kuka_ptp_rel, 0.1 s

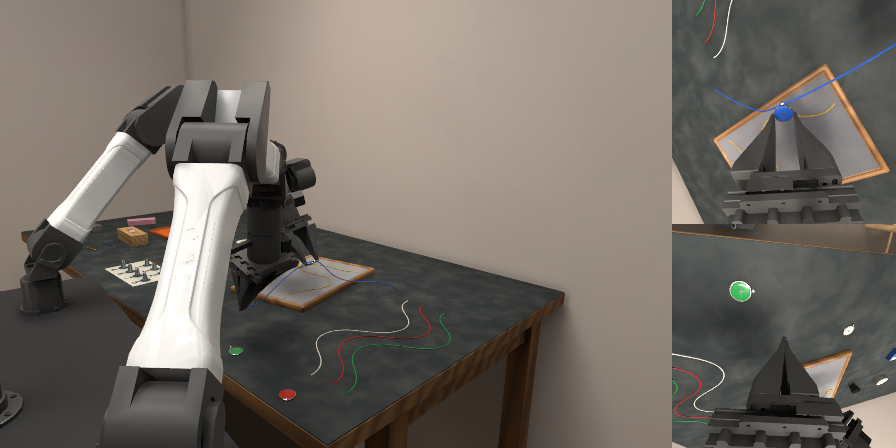R joints 51 44 71 46 85 46, 338 113 58, 13 29 -95, -11 96 28, 0. L joints 1 41 76 50 69 82, 540 194 87, 20 -35 -91, -95 14 -27, 24. Camera -28 -618 394, 60 77 -23, 79 -61 1

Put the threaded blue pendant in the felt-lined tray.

R: PTP_REL {A1 1.05, A2 3.15, A3 -6.03, A4 3.82, A5 0.37, A6 -1.02}
L: PTP_REL {A1 -1.21, A2 0.82, A3 -1.41, A4 -0.50, A5 1.99, A6 -0.13}
L: GRIP(22.6)
